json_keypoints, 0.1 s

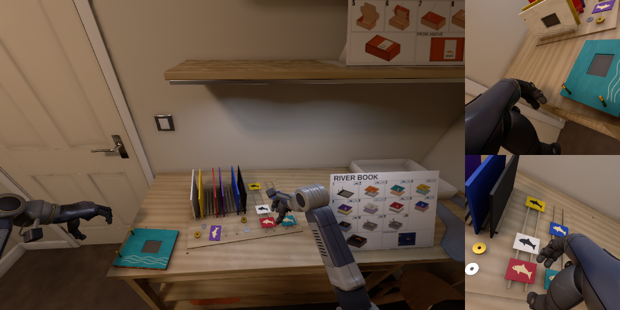R 498 -227 96, -8 21 -98, 97 -21 -13, 47, tips 15 16 124, 24 78 126, 6 78 125, -10 41 66, -21 39 59. L 504 438 117, 0 -1 -100, -71 70 -1, 63, tips 15 -7 124, 24 -86 125, 6 -86 125, -10 -41 66, -21 -39 60. Base. Camera 121 -9 665, 82 -9 -57, -11 -99 0
{"right": {"points": [508.1, -251.9, 213.3, 466.0, -220.1, 100.5, 530.9, -234.2, 92.1], "thumb": [14.5, 15.7, 124.1], "index": [24.0, 77.5, 125.6], "middle": [6.5, 77.8, 125.3], "ring": [-10.2, 40.6, 66.3], "little": [-21.1, 39.2, 59.5]}, "left": {"points": [503.3, 439.1, 237.3, 474.0, 467.5, 117.0, 533.3, 409.2, 117.5], "thumb": [15.1, -7.5, 124.4], "index": [23.9, -85.7, 125.0], "middle": [6.3, -85.6, 125.0], "ring": [-9.8, -40.6, 66.4], "little": [-21.5, -38.7, 59.9]}, "base": [0.0, 0.0, 0.000]}

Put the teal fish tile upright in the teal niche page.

{"right": {"points": [509.2, -273.4, 204.1, 470.2, -257.1, 86.9, 536.7, -263.4, 83.0], "thumb": [14.6, 15.7, 124.1], "index": [24.0, 77.6, 125.6], "middle": [6.5, 77.9, 125.2], "ring": [-10.2, 40.6, 66.4], "little": [-21.0, 38.8, 59.4]}, "left": {"points": [503.4, 439.2, 237.1, 474.0, 467.6, 116.8, 533.4, 409.3, 117.3], "thumb": [15.5, -7.3, 124.3], "index": [23.8, -85.6, 124.8], "middle": [6.2, -85.7, 124.8], "little": [-21.3, -38.6, 60.0]}, "base": [0.1, -0.1, 0.000]}
